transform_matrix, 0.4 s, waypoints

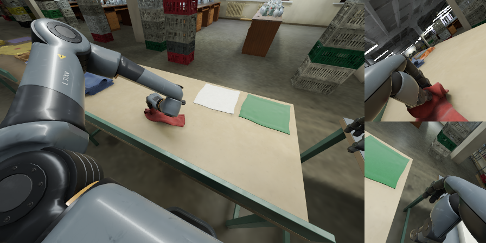R 529 -365 1000, 0 0 -100, 94 -33 0, 70, tips 17 4 123, 27 90 125, 6 90 124, -16 90 121. L 549 396 854, 21 45 -87, -35 -79 -50, 0, tips 15 -37 124, 24 -53 126, 6 -53 126, -13 -48 121. Base. Head 24 48. Camera 122 32 1314, 61 27 -74, 41 -91 0
right matrix: 0.333 0.943 -0.003 0.529 0.943 -0.333 -0.001 -0.365 -0.002 -0.002 -1.000 1.000; gripper: 0.070; thumb: 0.017 0.004 0.123; index: 0.027 0.090 0.125; middle: 0.006 0.090 0.124; ring: -0.016 0.090 0.121
left matrix: 0.915 -0.345 0.209 0.549 -0.403 -0.794 0.455 0.396 0.008 -0.500 -0.866 0.854; gripper: 0.000; thumb: 0.015 -0.037 0.124; index: 0.024 -0.053 0.126; middle: 0.006 -0.053 0.126; ring: -0.013 -0.048 0.121
base: 0.000 0.000 0.000
head: 0.420 0.837

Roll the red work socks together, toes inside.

right index: 0.027 0.090 0.124; ring: -0.016 0.091 0.121
left matrix: 0.939 -0.261 0.222 0.545 -0.343 -0.728 0.593 0.386 0.006 -0.634 -0.774 0.848; thumb: 0.022 -0.075 0.104; index: 0.022 -0.028 0.113; middle: 0.006 -0.038 0.118
head: 0.422 0.838
